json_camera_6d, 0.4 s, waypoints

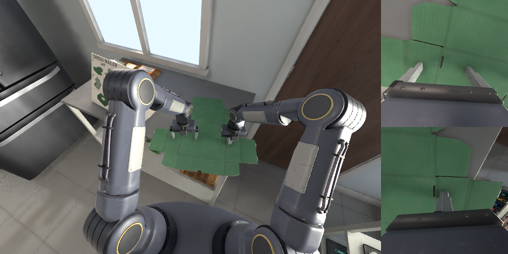R 205 77 816, 1 60 80, 100 1 -2, 0. L -33 52 836, 0 60 80, 100 2 -2, 110. Base. Head 8 52. Camera 705, 0 -62 -79
{"right": {"position": [0.205, 0.077, 0.816], "rotation": [0.020, -0.798, 0.602, 1.000, 0.011, -0.019], "gripper": 0.000}, "left": {"position": [-0.033, 0.052, 0.836], "rotation": [0.023, -0.801, 0.598, 1.000, 0.017, -0.016], "gripper": 0.110}, "base": [0.000, 0.000, 0.000], "head": [0.141, 0.906]}

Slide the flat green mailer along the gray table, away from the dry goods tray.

{"right": {"position": [0.202, 0.083, 0.814], "rotation": [0.014, -0.789, 0.614, 1.000, 0.008, -0.013], "gripper": 0.000}, "left": {"position": [-0.035, 0.063, 0.839], "rotation": [0.013, -0.787, 0.616, 1.000, 0.010, -0.009], "gripper": 0.110}, "base": [0.000, 0.000, 0.000], "head": [0.140, 0.905]}
